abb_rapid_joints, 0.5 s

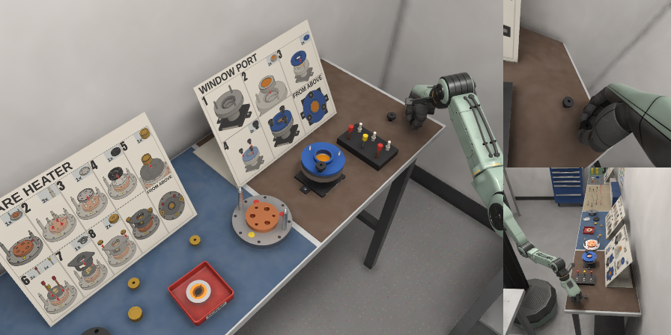R joints 22 27 78 -8 -69 14, 709 -262 907, 0 0 -100, 82 -57 0, 17, tips 20 39 148, 31 74 149, 8 77 149, -13 49 76. Torso joints 716. Camera 90 686 1899, 55 -34 -76, -53 -85 0
MoveAbsJ [21.9,26.7,78.4,-8.3,-68.9,13.6], vmax, fine, tool0;
g_MoveTo 16.9;
Set_thumb [20.1,39.2,147.7];
Set_index [30.6,73.5,149.3];
Set_middle [7.6,76.7,149.2];
Set_ring [-13.4,48.5,76.0];
Set_torso [715.5];

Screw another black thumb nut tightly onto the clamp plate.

MoveAbsJ [21.9,26.7,78.0,-8.3,-68.5,13.6], vmax, fine, tool0;
g_MoveTo 1.9;
Set_thumb [20.8,51.2,144.6];
Set_index [29.7,68.4,148.3];
Set_middle [7.4,69.8,147.4];
Set_ring [-13.4,49.6,70.9];
